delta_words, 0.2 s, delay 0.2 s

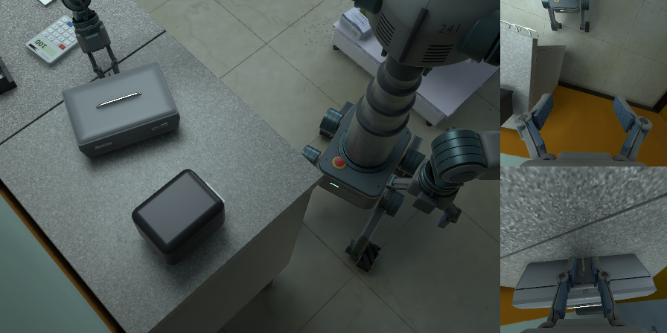R -331 1163 809, 26 85 -46, 92 -7 39, 24. L 329 942 368, 0 100 0, 86 0 -51, 96. Base. Camera 1199, 2 90 43, 100 -2 0

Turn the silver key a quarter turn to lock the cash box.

R left 8 up 46 away 13 cw 1 open 35 L right 0 B500500500
